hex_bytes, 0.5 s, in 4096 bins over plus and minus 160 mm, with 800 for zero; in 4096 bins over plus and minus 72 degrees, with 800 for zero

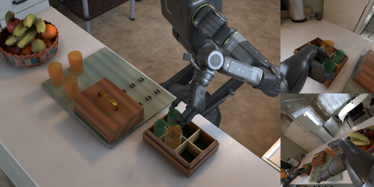R -204 737 1347, 55 19 -81, -83 2 -56, 96, tips 15 -12 123, 21 106 124, 4 106 125, -13 107 122, -28 104 102. L 134 958 790, -65 75 -13, -20 -1 98, 39, tips 15 -17 124, 23 -70 125, 6 -71 126, -11 -42 56, -22 -41 51. Base. Camera 1039, 1 73 68, 100 -2 0

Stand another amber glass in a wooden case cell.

8027FC801800800800000800800800800800800800800800800800800800800800A2895075A7C781483E38D7FE8D68028006F5803801700803807823855802811839800800800
